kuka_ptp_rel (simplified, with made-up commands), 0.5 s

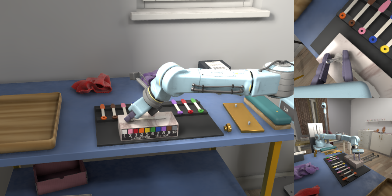R joints -36 86 -90 44 -97 -65 54, 841 126 71, 55 -40 -74, -60 -80 -2, 29. Torso joints 439. Camera 959 1060 547, -16 -90 -41, -99 17 1

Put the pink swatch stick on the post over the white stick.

PTP_REL {A1 -0.75, A2 -0.81, A3 0.18, A4 1.88, A5 0.27, A6 0.35, A7 -2.11}
GRIP(28.6)
